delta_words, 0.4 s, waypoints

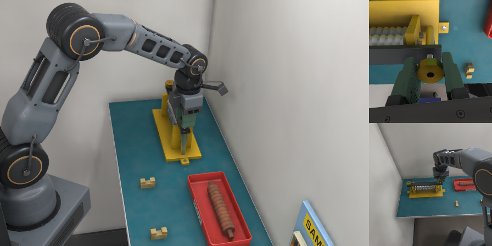R 49 755 1026, 0 100 0, 38 0 -93, 31. Camera 898, 4 60 80, 100 -6 0

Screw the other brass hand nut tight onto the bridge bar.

R down 8 tipaway 0 close 10
